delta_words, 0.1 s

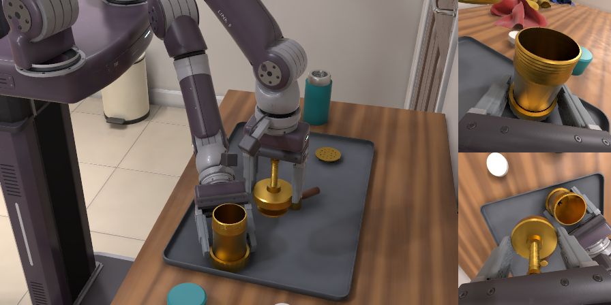R 75 580 781, 0 100 0, -93 0 36, 69. L 0 717 789, 17 39 -90, -98 0 -18, 73. Base. Camera 749, 0 55 84, 100 0 0

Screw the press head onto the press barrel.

R left 24 up 8 away 2 ccw 22 close 10 L right 0 tipaway 0 close 10 B500500500
